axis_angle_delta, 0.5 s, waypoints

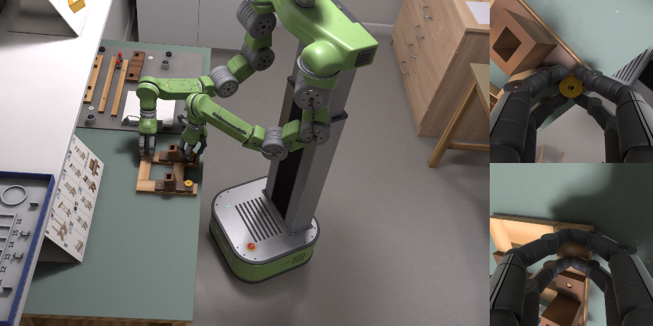R 540 -100 33, 18 37 -91, -40 -82 -41, 0, tips 18 -8 145, 18 5 144, -18 6 144, -18 -7 146. L 395 -21 54, 7 -4 -100, -95 -29 -6, 5, tips 18 10 147, 18 -11 147, -18 -11 147, -18 11 147. Base. Camera 945 1208 1579, -36 -55 -76, -89 44 10

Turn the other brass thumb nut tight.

right position: -0.1 0.0 -0.3; rotation: -0.07 1.00 -0.06 0.2; gripper: 0.0; thumb: 0.0 0.3 -0.1; index: 0.0 0.1 0.0; middle: 0.0 0.1 0.0; ring: 0.0 0.3 -0.2
left position: 0.1 0.0 0.0; rotation: 0.08 -0.06 -1.00 22.2; gripper: 0.1; thumb: 0.0 -0.9 -0.4; index: 0.0 1.4 -0.6; middle: 0.0 1.2 -0.4; ring: 0.0 -1.1 -0.4
base: 0.0 0.0 0.0
